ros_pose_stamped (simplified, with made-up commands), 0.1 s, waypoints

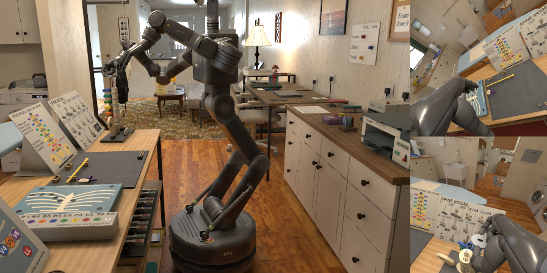R 503 -278 1105, 16 44 -88, 94 -35 0, 15, tips 17 26 106, 17 67 108, 6 45 63, -10 43 56, -22 42 50. L 419 347 1172, -1 4 -100, -100 0 1, 96, tips 15 12 123, 21 -106 124, 4 -106 125, -13 -107 122, -28 -104 102. Base. Camera 551 1727 1297, -28 -92 -27, -96 29 -2
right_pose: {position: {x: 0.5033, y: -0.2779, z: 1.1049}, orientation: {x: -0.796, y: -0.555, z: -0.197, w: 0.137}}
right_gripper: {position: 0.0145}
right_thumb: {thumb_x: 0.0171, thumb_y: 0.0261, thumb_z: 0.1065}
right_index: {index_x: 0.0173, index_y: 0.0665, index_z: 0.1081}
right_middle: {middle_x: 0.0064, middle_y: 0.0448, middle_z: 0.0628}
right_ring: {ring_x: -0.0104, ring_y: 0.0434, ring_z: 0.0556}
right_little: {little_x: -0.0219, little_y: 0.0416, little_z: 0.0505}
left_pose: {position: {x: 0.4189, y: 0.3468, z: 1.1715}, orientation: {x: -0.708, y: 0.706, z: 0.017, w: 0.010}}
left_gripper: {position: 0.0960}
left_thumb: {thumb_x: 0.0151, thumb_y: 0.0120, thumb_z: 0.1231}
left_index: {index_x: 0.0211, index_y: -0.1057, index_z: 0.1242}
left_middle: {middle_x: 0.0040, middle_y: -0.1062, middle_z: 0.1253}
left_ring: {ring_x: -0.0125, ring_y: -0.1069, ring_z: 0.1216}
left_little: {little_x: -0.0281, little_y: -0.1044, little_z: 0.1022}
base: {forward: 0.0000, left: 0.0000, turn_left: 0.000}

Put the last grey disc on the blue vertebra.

right_pose: {position: {x: 0.5025, y: -0.2756, z: 1.1044}, orientation: {x: -0.792, y: -0.561, z: -0.195, w: 0.139}}
right_gripper: {position: 0.0000}
right_thumb: {thumb_x: 0.0170, thumb_y: 0.0312, thumb_z: 0.1042}
right_index: {index_x: 0.0185, index_y: 0.0591, index_z: 0.1053}
right_middle: {middle_x: 0.0064, middle_y: 0.0448, middle_z: 0.0627}
right_ring: {ring_x: -0.0107, ring_y: 0.0437, ring_z: 0.0553}
right_little: {little_x: -0.0211, little_y: 0.0407, little_z: 0.0511}
left_pose: {position: {x: 0.4191, y: 0.3471, z: 1.1714}, orientation: {x: -0.708, y: 0.706, z: 0.019, w: 0.010}}
base: {forward: 0.0002, left: 0.0002, turn_left: 0.000}
